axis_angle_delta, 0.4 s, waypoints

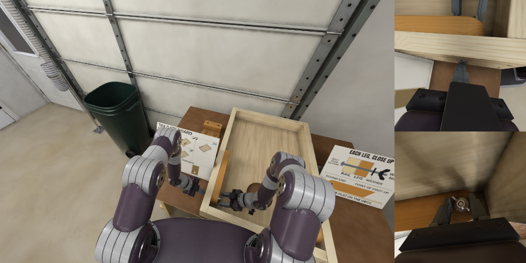R 327 -106 55, 19 69 -70, -96 27 0, 44. L 359 14 60, 5 -60 -79, -94 25 -25, 0. Base. Camera 23 8 925, 68 6 -73, 9 -100 0

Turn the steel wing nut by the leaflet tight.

right position: 0.0 0.0 -0.1; rotation: 0.14 -0.84 0.53 0.1; gripper: 1.0
left position: -0.1 -0.2 0.0; rotation: -0.80 0.06 -0.59 0.2
base: 0.0 0.0 0.0
